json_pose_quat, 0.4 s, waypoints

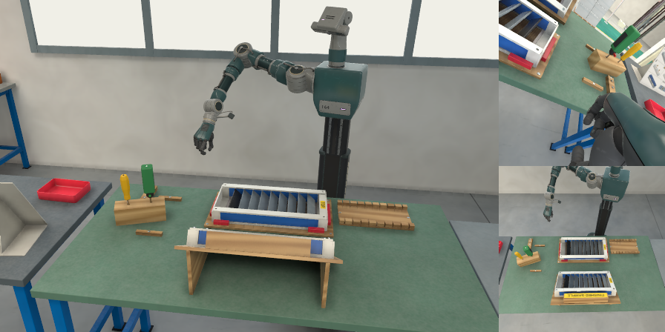R 289 -520 116, 1 0 -100, 100 1 1, 20, tips 17 22 107, 17 71 108, 7 43 74, -10 40 66, -21 39 60. Base. Camera 1885 373 926, -83 -35 -43, -39 92 0
{"arm": {"position": [0.289, -0.520, 0.116], "rotation": [0.005, 0.705, 0.709, 0.002], "gripper": 0.020, "thumb": [0.017, 0.022, 0.107], "index": [0.017, 0.071, 0.108], "middle": [0.007, 0.043, 0.074], "ring": [-0.010, 0.040, 0.066], "little": [-0.021, 0.039, 0.060]}, "base": [0.000, 0.000, 0.000]}

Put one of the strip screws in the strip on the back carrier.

{"arm": {"position": [0.290, -0.520, 0.116], "middle": [0.007, 0.043, 0.073], "ring": [-0.010, 0.041, 0.066], "little": [-0.021, 0.039, 0.059]}, "base": [0.001, -0.068, -0.050]}
